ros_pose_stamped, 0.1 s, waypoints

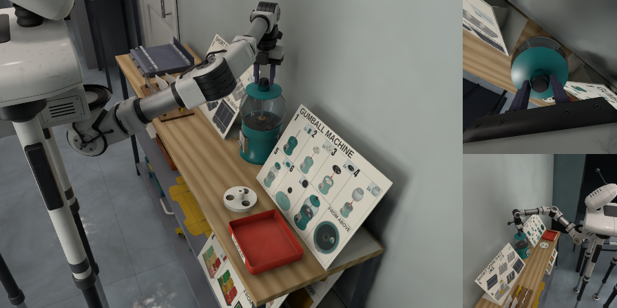R 811 92 296, 0 -1 -100, 73 -68 1, 40. Camera 197 -964 909, 34 72 -60, 91 -42 0
pose: {position: {x: 0.8109, y: 0.0918, z: 0.2963}, orientation: {x: 0.917, y: 0.399, z: -0.002, w: 0.005}}
gripper: {position: 0.0398}

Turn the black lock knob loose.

pose: {position: {x: 0.8110, y: 0.0919, z: 0.2966}, orientation: {x: 0.916, y: 0.401, z: -0.002, w: 0.005}}
gripper: {position: 0.0000}
